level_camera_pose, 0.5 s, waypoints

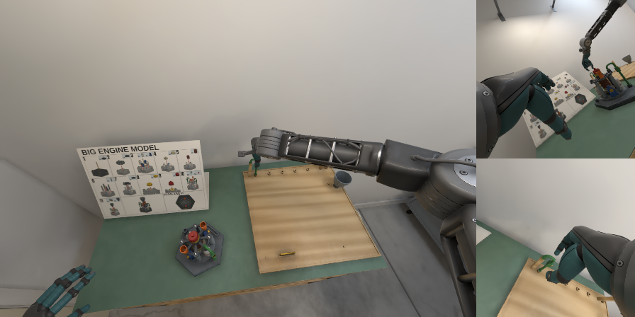R 70 553 438, 0 100 0, -6 0 100, 26, tips 15 18 124, 15 75 125, 7 44 74, -10 40 66. L -390 572 16, 34 64 68, -27 76 -58, 96, tips 15 12 123, 21 -106 124, 4 -106 125, -13 -107 122. Base. Camera 722, 0 78 62, 100 0 0
R517638359500600500494500600026t500500500i500500500m500500500r500500500 L403643254534564568473576442096t500500500i500500500m500500500r500500500 B500500500

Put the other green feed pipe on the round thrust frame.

R521642366500600500488500599026 L402643254
